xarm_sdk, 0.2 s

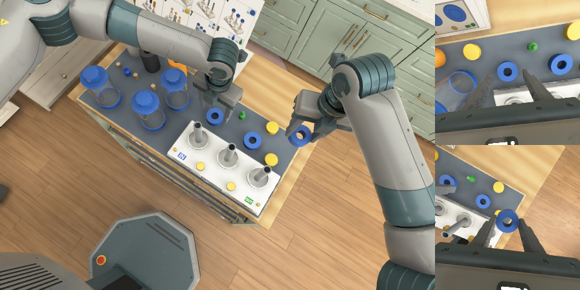R 673 -225 191, 1 0 -100, 33 -94 0, 55. L 651 23 67, -1 0 -100, 0 -100 0, 75. Base. Camera 350 -139 785, 28 13 -95, 55 -83 5
right.set_servo_cartesian([673.2, -224.5, 190.8, 179.8, -0.4, 19.5])
right.set_gripper_position(365)
left.set_servo_cartesian([651.1, 23.4, 67.3, -180.0, 0.5, -0.3])
left.set_gripper_position(501)
base.move(0.0, 0.0, 0.0)

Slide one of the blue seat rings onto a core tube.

right.set_servo_cartesian([615.9, -213.5, 219.0, 180.1, 0.2, 19.5])
right.set_gripper_position(299)
left.set_servo_cartesian([651.4, 23.7, 67.6, -180.0, 0.0, -0.3])
